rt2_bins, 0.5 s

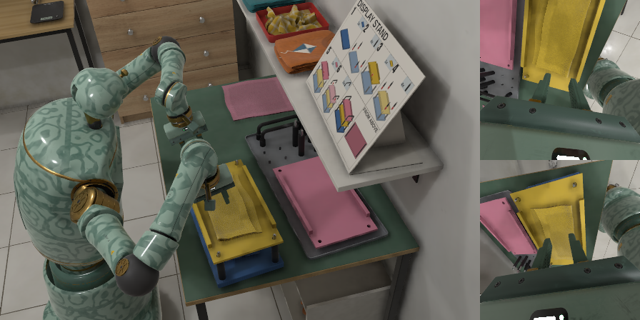R 465 -301 255, 16 20 -97, -98 -10 -18, 34. L 440 -98 254, 20 -15 -97, -98 -11 -18, 36. Base. Camera 388 -1225 1237, 11 73 -67, 97 -21 -7

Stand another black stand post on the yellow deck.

0 128 129 128 128 130 128 177 128 128 128 128 128 128 171 148 214 128
